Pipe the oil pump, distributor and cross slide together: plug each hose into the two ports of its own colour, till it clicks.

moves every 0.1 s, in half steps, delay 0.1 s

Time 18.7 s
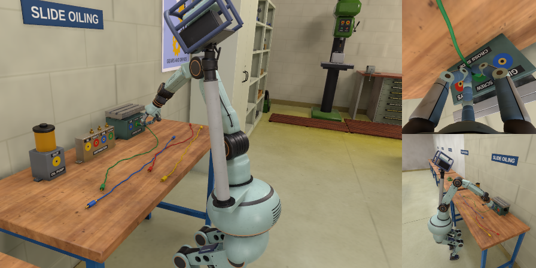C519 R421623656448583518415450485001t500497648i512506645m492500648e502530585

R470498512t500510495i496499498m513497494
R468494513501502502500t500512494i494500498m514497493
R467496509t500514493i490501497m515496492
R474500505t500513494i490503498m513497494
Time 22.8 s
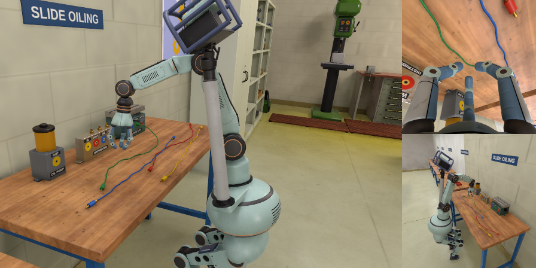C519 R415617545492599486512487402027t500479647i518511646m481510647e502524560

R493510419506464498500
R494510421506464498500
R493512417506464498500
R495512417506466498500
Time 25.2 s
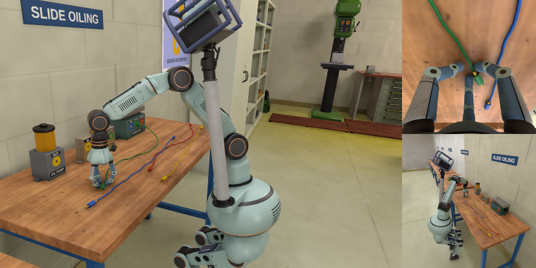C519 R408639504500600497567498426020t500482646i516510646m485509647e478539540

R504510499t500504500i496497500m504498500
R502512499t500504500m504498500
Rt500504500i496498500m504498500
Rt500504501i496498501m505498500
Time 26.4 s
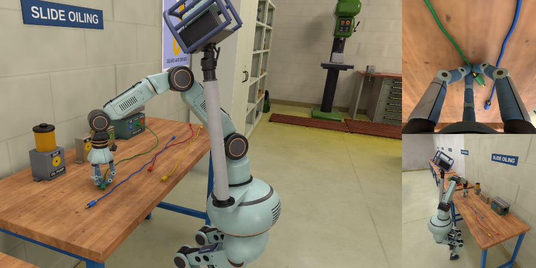C519 R408639504499600497567498426006t500495647i514509647m490506647e478539540

Rt500505497i494495497m507496497
Rt500512492i484489491m516490490
Rt500518487i476485484m524485483
R504494499t500519488i476485484m524486483
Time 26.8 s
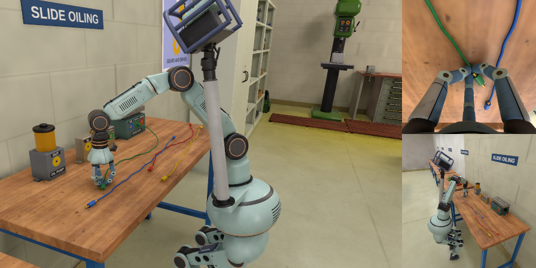C519 R408639504499600497567498426002t500497646i512508646m492504646e479539540

R504468501
R501446512498508501500t500515491i481488488m519489487
R503440528498518501500t500510494i488492493m513493492
R504452538498526501500t500509495i489493494m511494493
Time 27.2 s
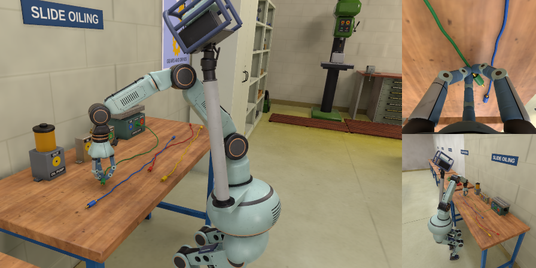C519 R408632506499600496564498423001t500497646i511507646m492504646e481537542

R503468543499532498500i489493494
R504480547499536498500
R505482550500538500500
R505482552500536500500
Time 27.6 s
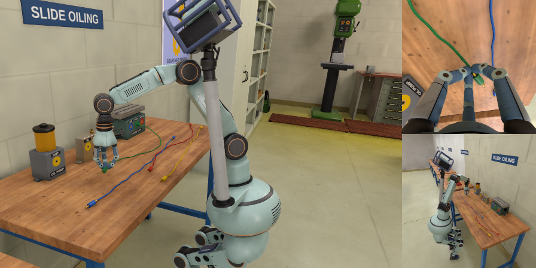C519 R409625516499600496543497410002t500496646i512507646m492504646e486533547

R503482551500536500500
R503482551498536501500
R505484552498536501500
R505484552500536500500
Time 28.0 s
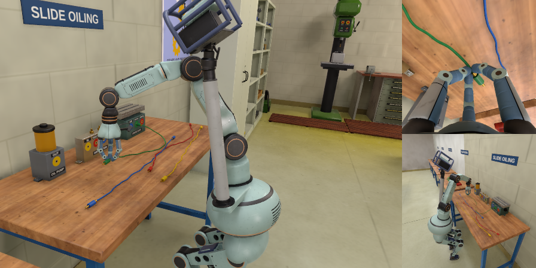C519 R410620528497600495514495401002t500496646i512507646m492504646e492529553

R503486551500536500500
R503486551500536500500
R505488552500536500500
R505488550500536500500
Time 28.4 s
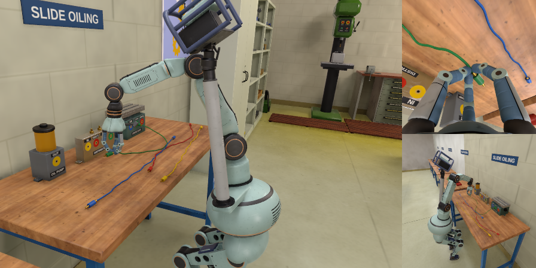C519 R411618538495600495490495401002t500496646i512507646m492504646e494527556

R503490551500536500500
R503492551500536500500
R505494552500536500500
R505494552500536500500
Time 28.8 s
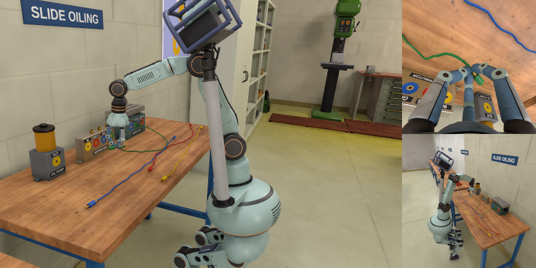C519 R412616549494600496463494407002t500496646i512507646m492504646e498526559

R504496553501536502500
R504496553501538502500
R505498550500536500500
R505500550500536500500
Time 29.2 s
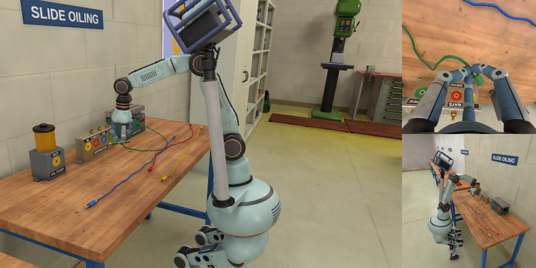C519 R413615561492600498439493421002t500496646i512507646m492504646e500525562

R503500551501536502500
R503500551501536502500
R505502550501536502500
R505502552501536502500
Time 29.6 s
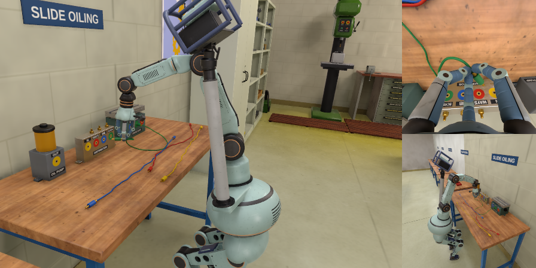C519 R414615572491600499420492440002t500496646i512507646m492504646e502525564

R503502551500536500500
R503502551500536500500
R503504551501536502500
R498508548501536502500
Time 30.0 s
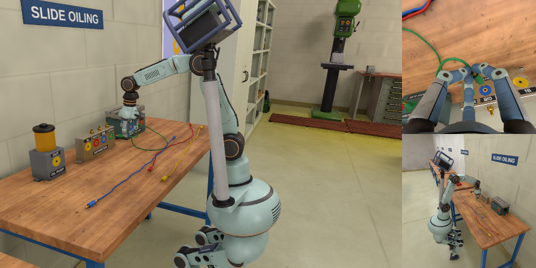C519 R415615583490600502407491464002t500496646i512507646m492504646e502525566

R493512545501534502500
R481522536500522500500
R468534529
R472528518502502499500
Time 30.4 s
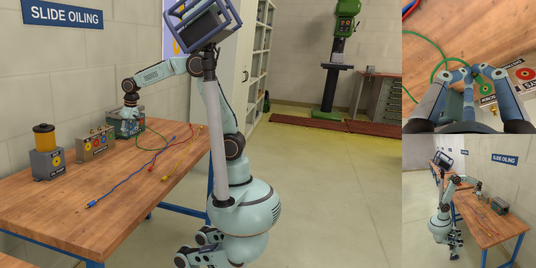C519 R412619592490599503402491484002t500496646i512507646m492504646e499527568

R487512507m512494494
R500500500501500502500
hold
R500500500m512494493
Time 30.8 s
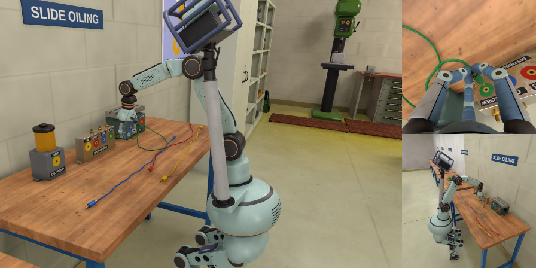C519 R410622594490599504402491484002t500496646i512507646m492504647e494529570

hold
R491502504500502500500
R480504511499504498500
R474504513
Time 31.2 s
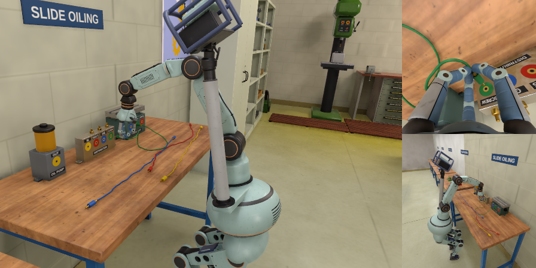C519 R408622595490599504402491485002t500496646i512507647m492504646e494529570

R470502512499504498500
R477502508
R485502506
R491504504
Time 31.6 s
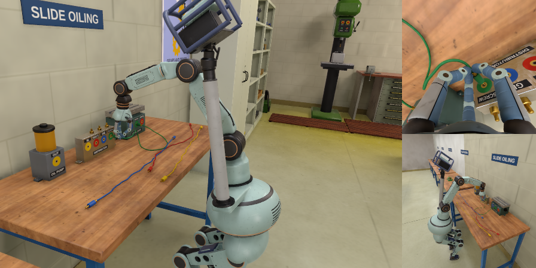C519 R403623597492600504401492487002t500496646i512507647m492504646e488533571

R493506504
R493506506
R493504506
R491502504
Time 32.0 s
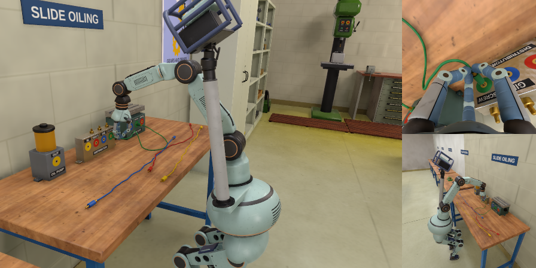C519 R402624598492600504401492487002t500496647i512507647m492504646e486535572

R490498503t500512493i485492491m514492491
R490496501t500514492i483490489m517491489
Rt500516490i481489487m519490487
R496500501t500518489i478488485m521489485
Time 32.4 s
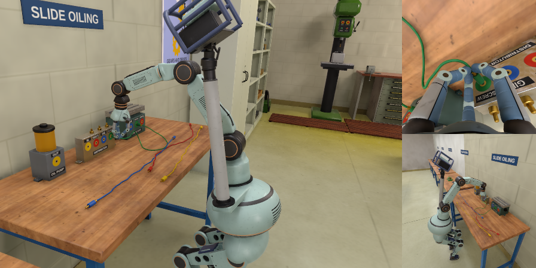C519 R400623598492600504401492487002t500496647i512507647m492503646e485535572

Rt500520487i476487483m523488483
R496500501498500501500
Rt500520487i476486483m524487482
R496500501503500510500t500525482i470483476m529484475
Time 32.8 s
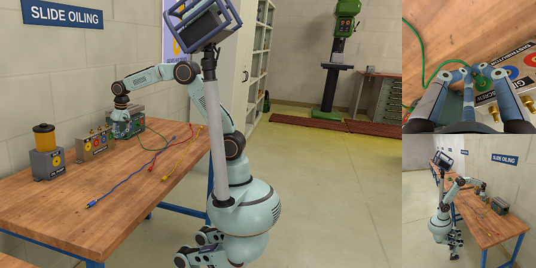C519 R400624598492600503401492487001t500496646i512506646m493503646e485536572

R498500501508500523500t500526482i470483475m530484474
R500498500513500532500i470483475
R498498501513500534500
R496498501511500534500
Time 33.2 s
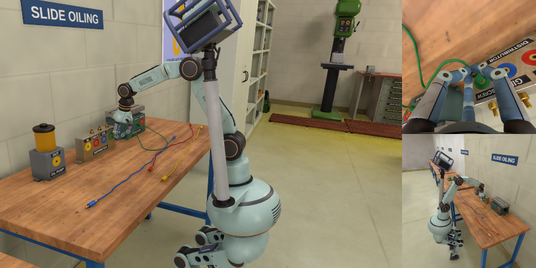C519 R400624598476597509404477486000t500497646i511506646m493503646e491531571

R494498502511500534500
R492500502511502534500
R490500503511502534500
R485498504509500525500
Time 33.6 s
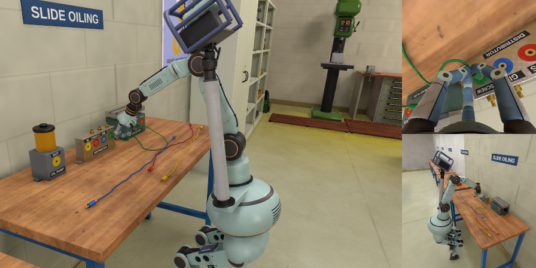C519 R400624598454587516412456484000t500496646i511505646m494501645e500526568

R477494506
R469494508t500526481
R468494511501500504500
R464492514m528488477
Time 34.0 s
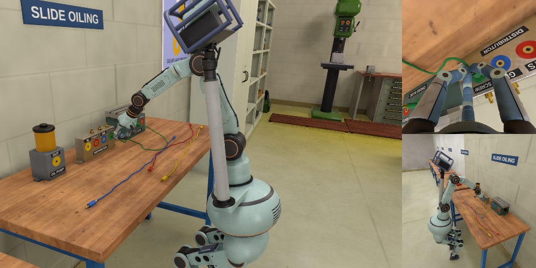C519 R398623598448584518415451482000t500494647i512502646m494498644e501525568

R461494516
R460494515t500530480
hold
Rt500532479i466496479
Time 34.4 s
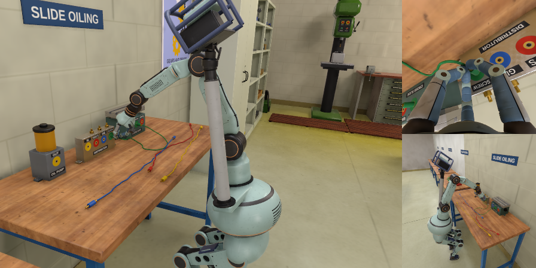C519 R396622600449584518414451482007t500491648i516491642m494496644e500526568

hold
Rt500530480i468495480m527489477
R485500504t500526483i471497484m522492483
R496504501t500509492i484504494m507500494
R505506497t500491498i499512502m491509502
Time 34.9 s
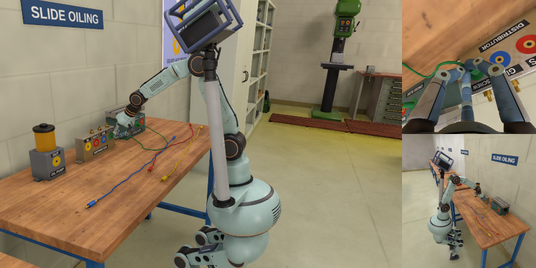C519 R396623600448583518415451482007t500491648i516491642m493497644e500526568

R513504495t500487499i506515505m487511503
R515500494t500487500i506516505
R508496498i504517504m494508502
R510482499498500494500t500498500i500509501
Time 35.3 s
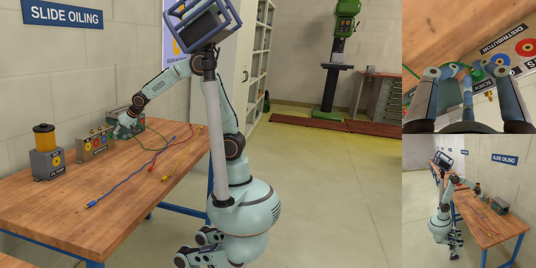C519 R398623599447583519416450482026t500478646i520506646m482507646e502525568

R518462497495500487500t500501500i498503500
R530454504492508484500i498498499
R538462517492518484500
R543476528493526487500
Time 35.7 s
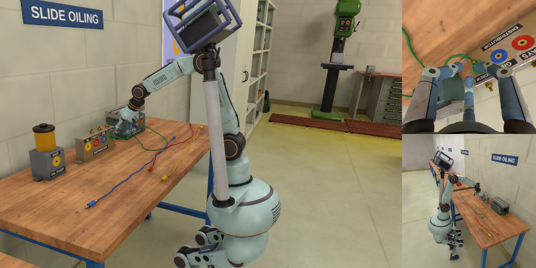C519 R403615599455588517411457488028t500478646i519511647m481511647e506523567

R547488535493532489500
R548494539494534491500
R546496540494534491500
R548496541493534489500
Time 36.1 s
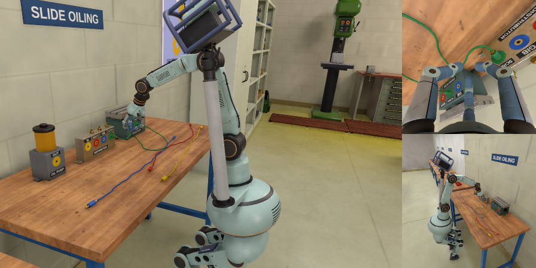C519 R414613607466592521408463511027t500479646i518511646m481511647e510522566

R549496543493534489500
R551500545494534491500
R553504546494534491500
R556506547494534491500
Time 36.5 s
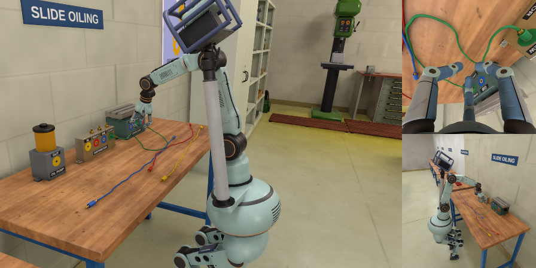C519 R425613617478595523412471537027t500479646i518511646m481511647e512521567

R556508549494532491500
R551508545492532494500
R543508538491534496500
R541510537489534497500
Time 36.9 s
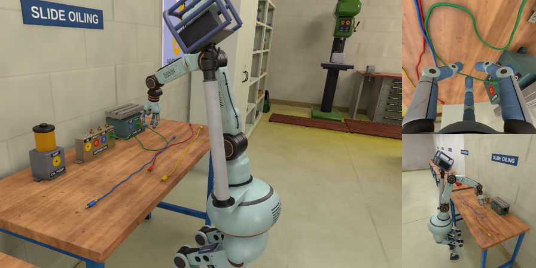C519 R437614627488597521423477559027t500479646i518511646m481511647e512521568

R541512537489534497500
R543512538491534496500
R543512538491534498500
R545514538489534499500
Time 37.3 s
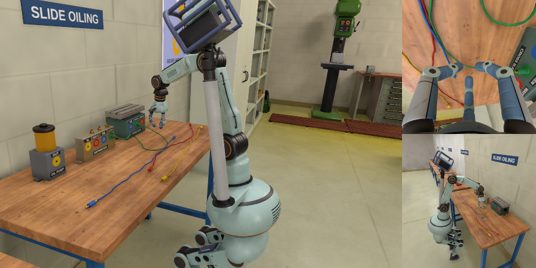C519 R447617635495599516440484579027t500479646i518511646m481511647e511522571

R546516540489532497500
R546516542489532497500
R546516542491534498500
R543516536491530498500
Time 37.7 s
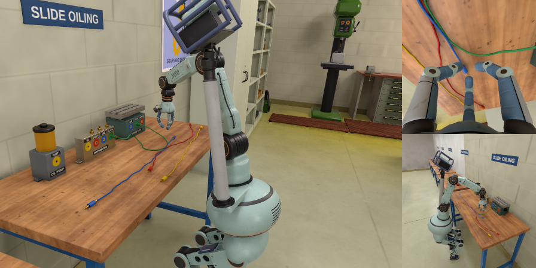C519 R457620643499600508462492592027t500479646i518511646m481511647e510524576

R534514528493522498500
R519508518498512499500
R508502506499506498500
hold
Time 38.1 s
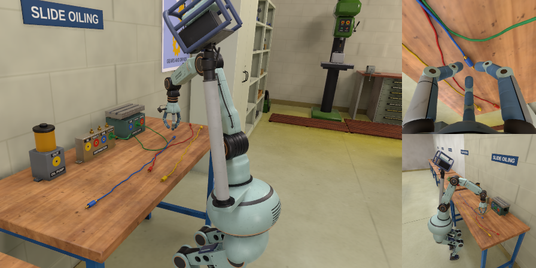C519 R463623648501600504475497597027t500479646i518511646m481511647e509526580

R500500500500500500500
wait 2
R502514493500494500500
R507536488500488500500
R510554485500486500500
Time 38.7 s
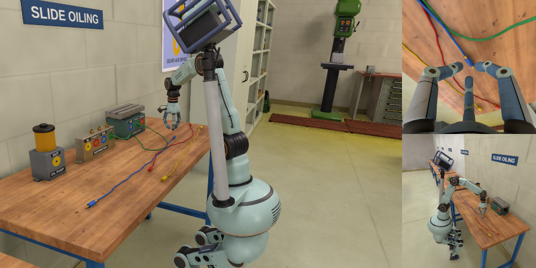C519 R464624648501600504474497597027t500479646i518511646m481511647e509526580

R512564484500486500500
R508558490500490500500
R503544495
R499526498
